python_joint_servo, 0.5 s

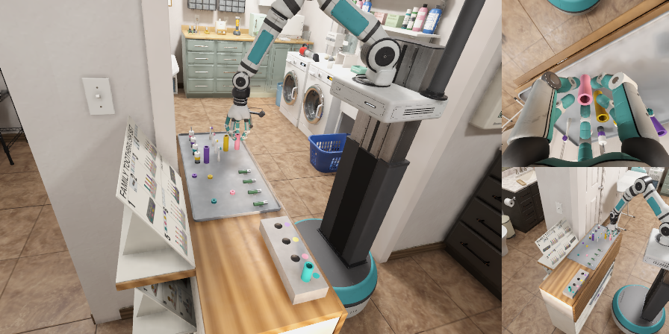R joints 27 50 104 0 26 -30, 515 -226 75, 0 0 -100, 100 5 0, 39, tips 0 -27 146, 26 -9 146, 16 22 146, -16 22 147, -26 -8 146. Torso joints 870. Base. Camera 933 850 632, -36 -77 -53, -93 37 9
arm.servo_j([0.463, 0.875, 1.815, 0.003, 0.455, -0.519])
arm.gripper.move(0.039)
arm.move_thumb(0.000, -0.027, 0.146)
arm.move_index(0.026, -0.009, 0.146)
arm.move_middle(0.016, 0.022, 0.146)
arm.move_ring(-0.016, 0.022, 0.147)
arm.move_little(-0.026, -0.008, 0.146)
torso.move(0.870)
base.move(0.000, 0.000, 0.000)

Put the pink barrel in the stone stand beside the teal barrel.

arm.gripper.move(0.021)
arm.move_thumb(0.000, -0.018, 0.147)
arm.move_index(0.016, -0.006, 0.147)
arm.move_middle(0.011, 0.015, 0.147)
arm.move_ring(-0.011, 0.015, 0.147)
arm.move_little(-0.018, -0.005, 0.147)
